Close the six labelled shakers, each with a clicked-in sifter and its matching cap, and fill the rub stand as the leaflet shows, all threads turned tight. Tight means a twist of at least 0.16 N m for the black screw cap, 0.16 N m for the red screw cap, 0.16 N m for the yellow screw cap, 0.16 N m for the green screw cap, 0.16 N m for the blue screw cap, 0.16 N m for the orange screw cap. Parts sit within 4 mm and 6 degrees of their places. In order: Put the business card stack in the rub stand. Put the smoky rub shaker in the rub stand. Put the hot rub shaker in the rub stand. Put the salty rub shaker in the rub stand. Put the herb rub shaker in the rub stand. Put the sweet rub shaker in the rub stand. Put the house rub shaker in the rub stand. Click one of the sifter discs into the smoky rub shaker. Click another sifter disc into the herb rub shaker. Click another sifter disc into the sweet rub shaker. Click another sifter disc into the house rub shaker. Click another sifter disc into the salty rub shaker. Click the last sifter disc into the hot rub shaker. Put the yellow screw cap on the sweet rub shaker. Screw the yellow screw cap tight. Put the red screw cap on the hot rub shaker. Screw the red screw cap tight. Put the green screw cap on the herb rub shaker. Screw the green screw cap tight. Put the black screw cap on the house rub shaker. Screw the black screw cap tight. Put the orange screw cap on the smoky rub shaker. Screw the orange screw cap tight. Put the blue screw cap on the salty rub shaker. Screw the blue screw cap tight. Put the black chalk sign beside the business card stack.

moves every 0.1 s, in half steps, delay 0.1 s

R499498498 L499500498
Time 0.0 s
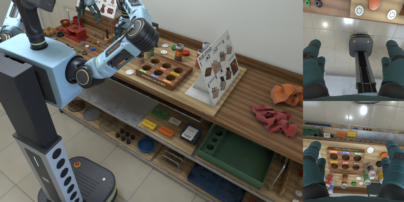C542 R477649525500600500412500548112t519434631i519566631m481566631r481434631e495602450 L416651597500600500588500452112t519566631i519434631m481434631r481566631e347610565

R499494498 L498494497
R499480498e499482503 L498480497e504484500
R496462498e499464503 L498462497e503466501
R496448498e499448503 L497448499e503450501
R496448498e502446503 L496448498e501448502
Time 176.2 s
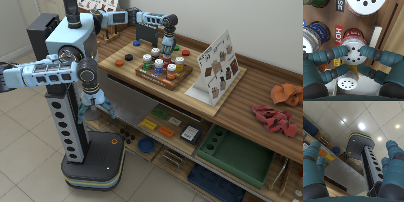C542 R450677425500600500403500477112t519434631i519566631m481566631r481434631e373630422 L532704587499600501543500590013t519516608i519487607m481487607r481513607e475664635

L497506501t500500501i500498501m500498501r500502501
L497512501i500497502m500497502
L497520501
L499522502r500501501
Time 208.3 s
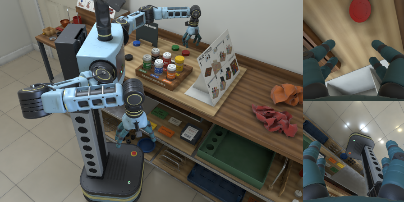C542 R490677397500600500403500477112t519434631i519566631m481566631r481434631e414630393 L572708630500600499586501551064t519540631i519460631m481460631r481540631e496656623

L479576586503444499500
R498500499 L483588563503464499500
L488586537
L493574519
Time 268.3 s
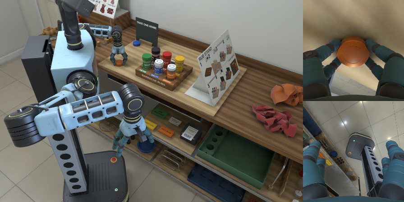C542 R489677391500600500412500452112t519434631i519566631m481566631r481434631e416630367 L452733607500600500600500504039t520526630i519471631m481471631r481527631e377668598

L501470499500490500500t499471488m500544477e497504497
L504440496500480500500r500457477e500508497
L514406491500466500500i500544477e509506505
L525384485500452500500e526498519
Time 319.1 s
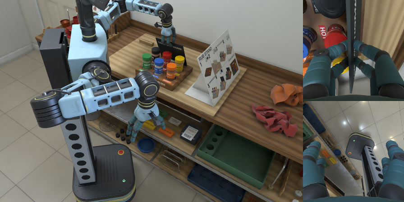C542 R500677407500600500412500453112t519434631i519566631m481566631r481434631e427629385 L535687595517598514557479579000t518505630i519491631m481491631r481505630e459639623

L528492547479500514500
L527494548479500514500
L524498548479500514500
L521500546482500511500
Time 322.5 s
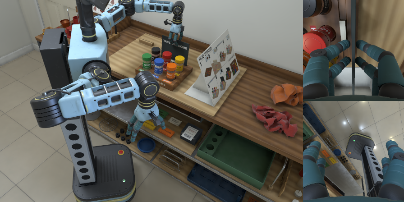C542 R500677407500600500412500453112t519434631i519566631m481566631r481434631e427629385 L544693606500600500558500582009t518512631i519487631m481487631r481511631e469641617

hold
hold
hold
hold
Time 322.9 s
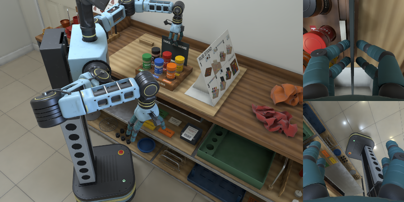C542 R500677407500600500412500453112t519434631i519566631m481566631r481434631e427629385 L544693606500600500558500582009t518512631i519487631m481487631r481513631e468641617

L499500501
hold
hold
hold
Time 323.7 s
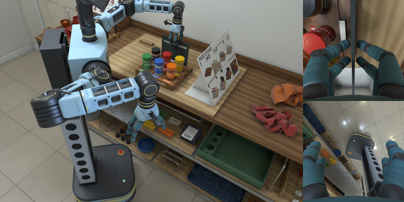C542 R500677407500600500412500453112t519434631i519566631m481566631r481434631e427629385 L545693606500600500558500582012t518514631i519486631m481486631r481514631e469641617

hold
hold
L497496500t500506500i500494500m500494500r500506500
L497476500t500516500i500484500m500484500r500515500
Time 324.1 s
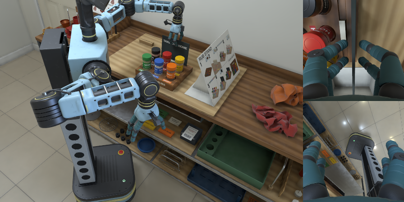C542 R500677407500600500412500453112t519434631i519566631m481566631r481434631e427629385 L545693606500600500558500582021t518519631i519482631m481482631r481519631e469641617

L497450500i500485500m500485500
L497420500t500510500
L496400496r500505500
L488386486500500492500
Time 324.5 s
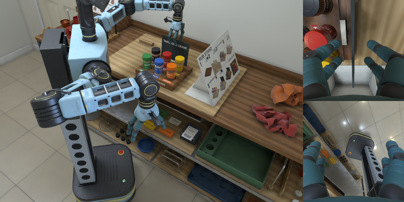C542 R500677407500600500412500453112t519434631i519566631m481566631r481434631e427629385 L545685606501600500558500582049t518533631i519468631m481468631r481532631e469638617

L480384477499500486500e476458503
L476388470499500480500
L473396467499500477500
L476412470497500476500
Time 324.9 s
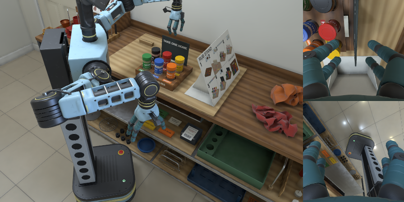C542 R500677407500600500412500453112t519434631i519566631m481566631r481434631e427630385 L542668603508600500558495582050t518533631i519467631m481467631r481533631e464632618

L479430476497500476500
L485456484
L491476492498500490500
hold
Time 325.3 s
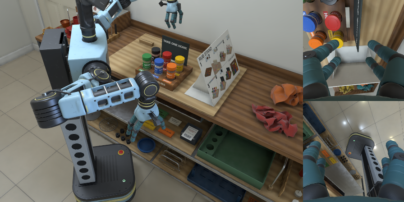C542 R500677407500600500412500453112t519434631i519566631m481566631r481434631e427630385 L540657599520598499557489582050t518533631i519467631m481467631r481533631e460630620

L497498500
hold
hold
hold
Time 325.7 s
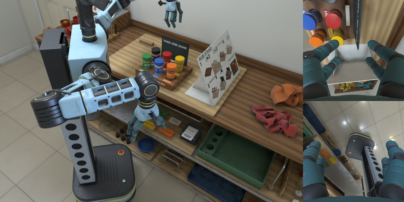C542 R500677407500600500412500453112t519434631i519566631m481566631r481434631e427630385 L540657599521598499557489582050t518533631i519467631m481467631r481533631e460630620

hold
hold
hold
hold
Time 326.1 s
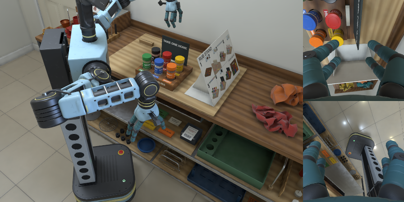C542 R500677407500600500412500453112t519434631i519566631m481566631r481434631e427630385 L540657599521598499557489582050t518533631i519467631m481467631r481533631e460630620

hold
hold
hold
hold
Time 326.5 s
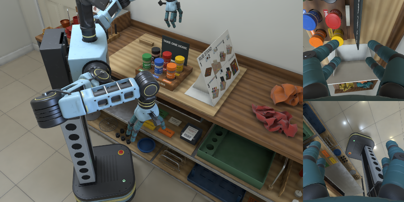C542 R500677407500600500412500453112t519434631i519566631m481566631r481434631e427630385 L540657599521598499557489582050t518533631i519467631m481467631r481533631e460630620

done
